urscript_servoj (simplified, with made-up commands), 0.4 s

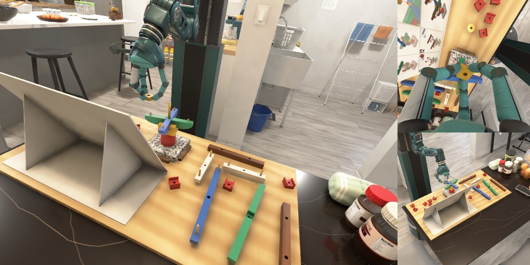R joints -8 -9 119 -15 -72 -160, 389 13 199, 1 -1 -100, -97 22 -1, 25, tips 0 -17 151, 18 11 152, -21 12 152. Torso joints 831. Base. Camera 888 321 444, -82 -21 -54, -32 94 12
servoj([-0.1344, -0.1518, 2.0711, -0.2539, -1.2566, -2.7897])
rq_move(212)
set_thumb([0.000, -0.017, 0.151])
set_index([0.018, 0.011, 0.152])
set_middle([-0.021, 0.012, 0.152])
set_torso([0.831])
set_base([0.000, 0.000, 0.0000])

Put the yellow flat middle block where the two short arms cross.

servoj([-0.3232, -0.1310, 2.1309, -0.1763, -1.3185, -2.9063])
rq_move(238)
set_thumb([0.000, -0.015, 0.150])
set_index([0.006, 0.008, 0.147])
set_middle([-0.008, 0.009, 0.147])
